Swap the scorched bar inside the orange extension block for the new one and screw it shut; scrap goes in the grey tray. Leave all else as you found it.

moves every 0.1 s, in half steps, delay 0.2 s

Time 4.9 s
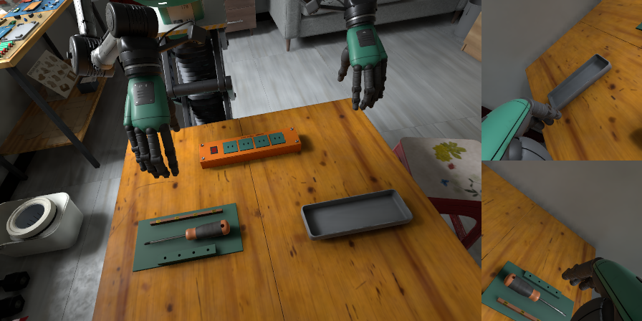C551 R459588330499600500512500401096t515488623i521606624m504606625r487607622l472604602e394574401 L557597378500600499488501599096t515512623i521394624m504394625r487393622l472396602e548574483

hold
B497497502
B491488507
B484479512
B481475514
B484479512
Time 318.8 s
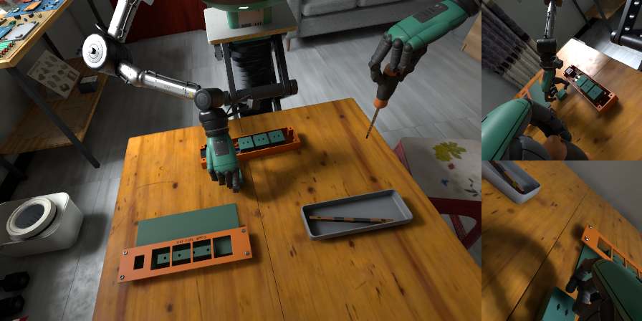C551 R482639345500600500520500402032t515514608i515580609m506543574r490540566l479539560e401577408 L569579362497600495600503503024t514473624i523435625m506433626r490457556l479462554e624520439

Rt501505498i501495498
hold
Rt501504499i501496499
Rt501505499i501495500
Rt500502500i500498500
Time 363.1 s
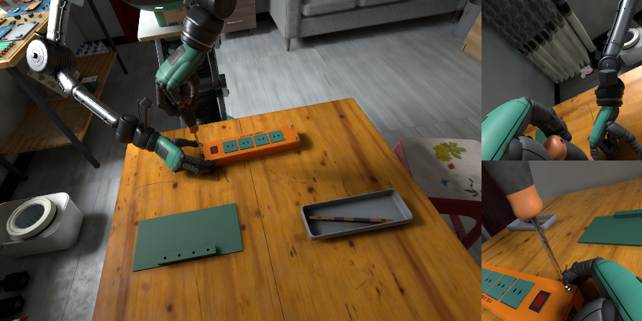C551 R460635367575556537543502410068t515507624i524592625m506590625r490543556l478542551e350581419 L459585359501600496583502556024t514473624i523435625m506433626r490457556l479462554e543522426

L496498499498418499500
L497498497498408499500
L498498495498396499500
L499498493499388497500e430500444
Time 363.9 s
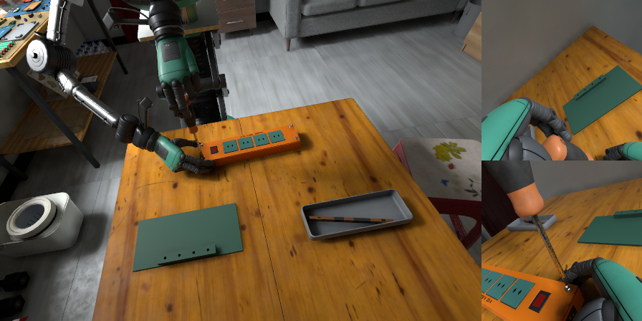C551 R460635367575556537543502410068t515507624i524592625m506590625r490543556l478542551e350581419 L459585357503600499461503592024t514473624i523435625m506433626r490457556l479462554e526520413

L504498500501384496500e403498467
L504500501501386496500e405490474
L504498501501392498500e412476484
L503498503503406499500e426482490
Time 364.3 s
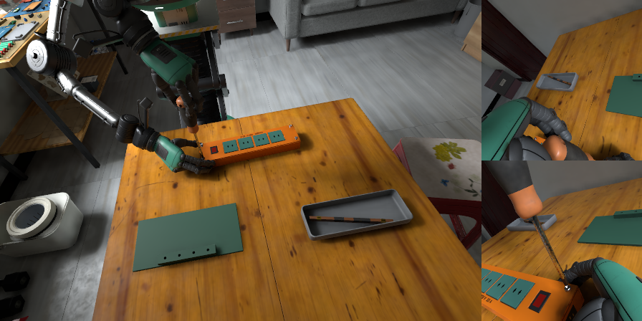C551 R460635367575556537543502410068t515507624i524592625m506590625r490543556l478542551e350581419 L460585356503600502406503535024t514473624i523435625m506433626r490457556l479462554e507520405

L503494499501422498500e443486496
L502498501503442499500e458494498
L502498501500460500500
L502496501500478500500
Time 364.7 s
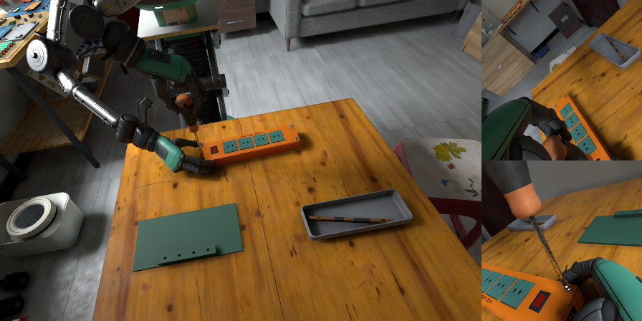C551 R460635367575556537543502410068t515507624i524592625m506590625r490543556l478542551e350581419 L460585357502600504402503479024t514473624i523435625m506433626r490457556l479462554e494517404

hold
hold
hold
hold
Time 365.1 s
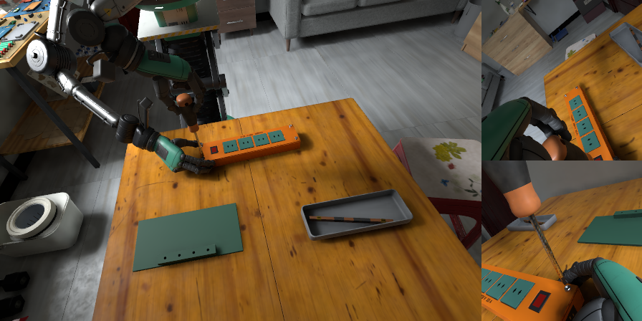C551 R460635367575556537543502410068t515507624i524592625m506590625r490543556l478542551e350581419 L461585357502600504405503469024t514473624i523435625m506433626r490457556l479462554e493518404

L498502499
L498504499500502500500
L498506499
L499506502
L499508502
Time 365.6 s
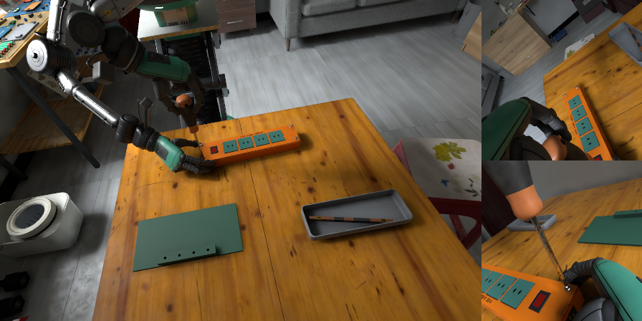C551 R460635367575556537543502410068t515507624i524592625m506590625r490543556l478542551e350581419 L460586357502600504405503470024t514473624i523435625m506433626r490457556l479462554e493518404

L500508500
L500506500
hold
hold
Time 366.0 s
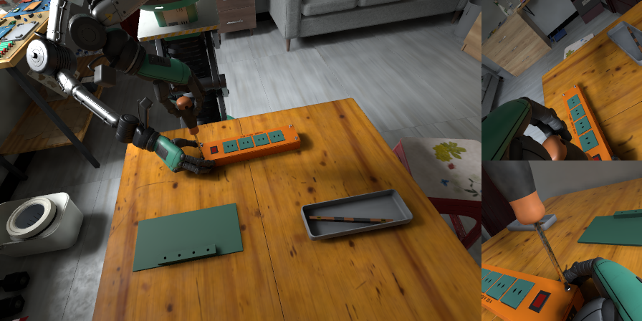C551 R460635367575556537543502410068t515507624i524592625m506590625r490543556l478542551e350581419 L460587357502600504405503470024t514473624i523435625m506433626r490457556l479462554e493519404

hold
L500504500502508501500
L500504500502520501500
L499504502500536500500
L497504501500550500500e517474505
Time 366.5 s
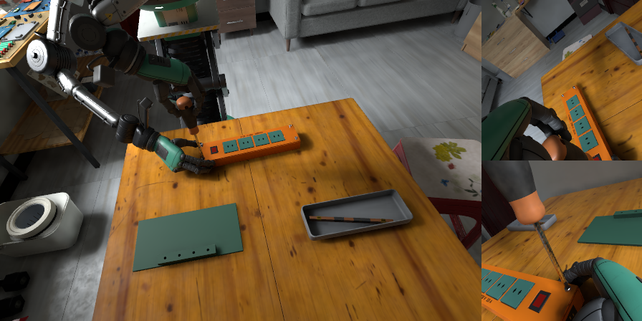C551 R460635367575556537543502410068t515507624i524592625m506590625r490543556l478542551e350581419 L460587357502600505402503479024t514473624i523435625m506433626r490457556l479462554e493518404

L497504501499566502500
L497506501500580500500
L497506503500594500500
L496506505502604501500e563462521
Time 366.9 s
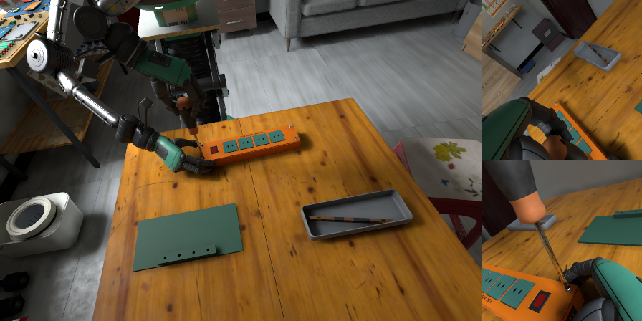C551 R460635367575556537543502410068t515507624i524592625m506590625r490543556l478542551e350581419 L459587356504600502404503527024t514473624i523435625m506433626r490457556l479462554e499512405

L498506506502610501500e585480526
L498506506502612501500
L497506507501612503500
L499506508501612503500
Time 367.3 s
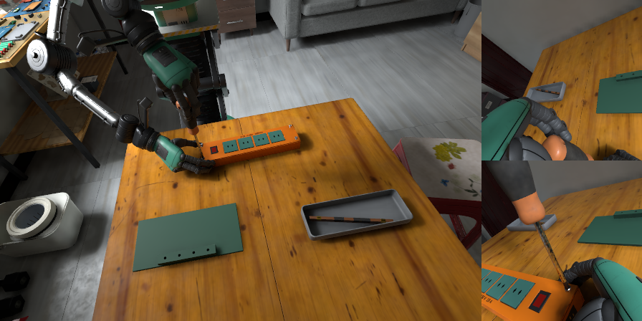C551 R460635367575556537543502410068t515507624i524592625m506590625r490543556l478542551e351581419 L459587357505600500449503586024t514473624i523435625m506433626r490457556l479462554e514508410

L501506509499612502500e591498552
L503506508499610502500e580500552
L503504508499602502500
L504506506501594503500e545498538
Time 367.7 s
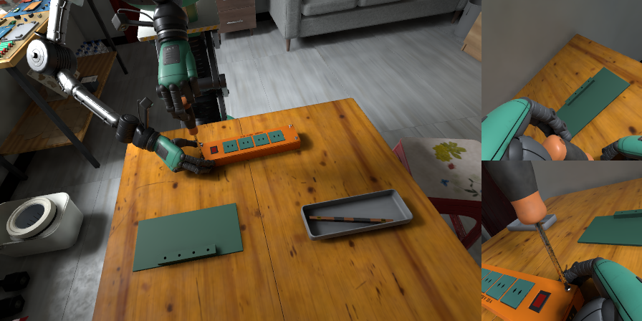C551 R460635367575556537543502410068t515507624i524592625m506590625r490543556l478542551e351581419 L458587358504600497514503599024t514473624i523435625m506433626r490457556l479462554e531507419

L505506504501584503500
L504504501501574503500
L504504501499566502500e521538506
L504504501499564502500e527572502
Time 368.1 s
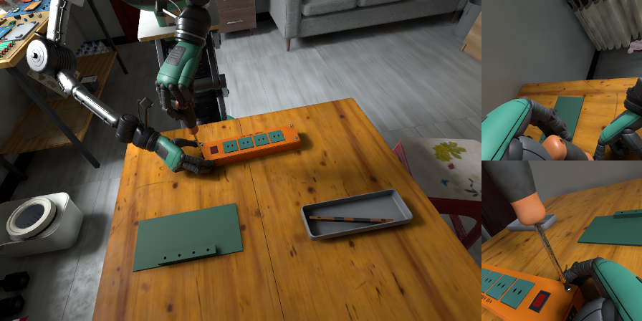C551 R460635367575556537543502410068t515507624i524592625m506590625r490543556l478542551e350581419 L459587359502600496567502574024t514473624i523435625m506433626r490457556l479462554e538506425

L506504502501570503500e526602500
L506504502501578503500e513612494
L506504502501586503500
L506504500502596501500
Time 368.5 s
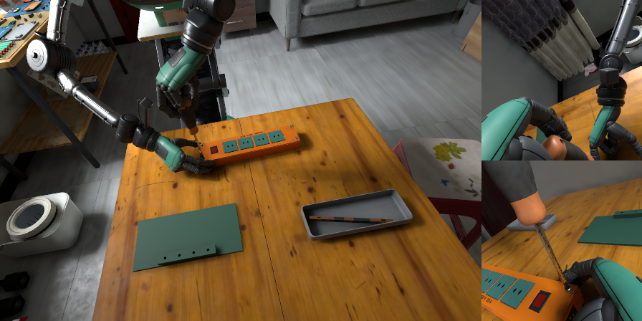C551 R460635367575556537543502410068t515507624i524592625m506590625r490543556l478542551e350581419 L459587359499600495596503527024t514473624i523435625m506433626r490457556l479462554e542523425

L504504500502606501500
L504504500501612503500
L504504500501614503500e404514440
L503504497502612501500
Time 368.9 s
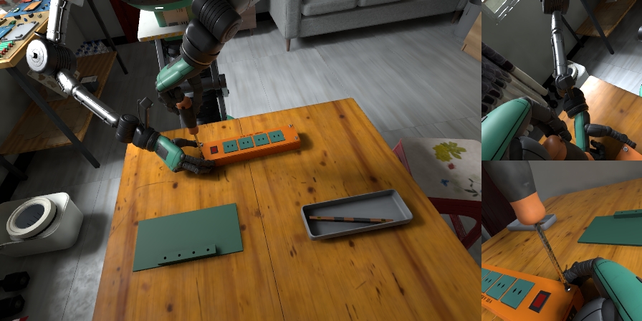C551 R460635367575556537543502410068t515507624i524592625m506590625r490543556l478542551e350581419 L461587359496600497590503456024t514473624i523435625m506433626r490457556l479462554e532533416

L501504496500608500500e383488448
L501504496500598500500
L501502496501582498500
L501504498501562498500
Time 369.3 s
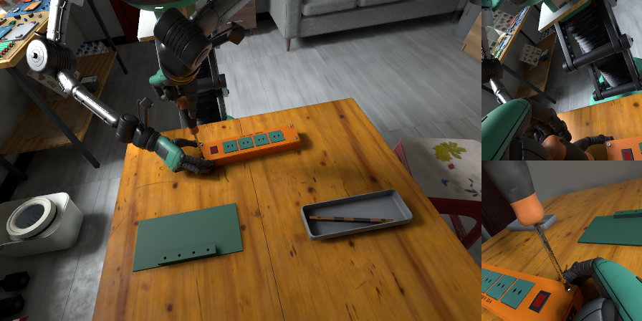C551 R460635367575556537543502410068t515507624i524592625m506590625r490543556l478542551e351581419 L461587358494600501538503408024t514473624i523435625m506433626r490457556l479462554e510532406

L501500498501544498500
L502492501
L500486500501502498500
L502488501500484500500
